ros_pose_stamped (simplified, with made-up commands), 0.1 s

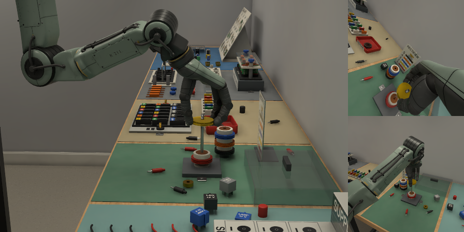R 498 -105 140, -4 -1 -100, 97 25 -4, 46, tips 19 24 149, 27 89 150, 5 89 150, -16 84 146. Camera 320 -1326 515, 8 95 -29, 100 -9 0
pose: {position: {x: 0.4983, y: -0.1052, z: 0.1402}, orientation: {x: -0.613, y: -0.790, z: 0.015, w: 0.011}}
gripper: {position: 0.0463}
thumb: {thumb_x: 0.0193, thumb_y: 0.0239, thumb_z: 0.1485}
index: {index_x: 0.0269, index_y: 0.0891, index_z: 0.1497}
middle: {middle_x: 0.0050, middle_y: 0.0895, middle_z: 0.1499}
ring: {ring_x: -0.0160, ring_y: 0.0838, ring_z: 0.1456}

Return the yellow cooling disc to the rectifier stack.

pose: {position: {x: 0.4972, y: -0.1048, z: 0.1147}, orientation: {x: -0.613, y: -0.790, z: 0.006, w: 0.003}}
gripper: {position: 0.0317}
thumb: {thumb_x: 0.0199, thumb_y: 0.0429, thumb_z: 0.1446}
index: {index_x: 0.0265, index_y: 0.0778, index_z: 0.1477}
middle: {middle_x: 0.0058, middle_y: 0.0824, middle_z: 0.1481}
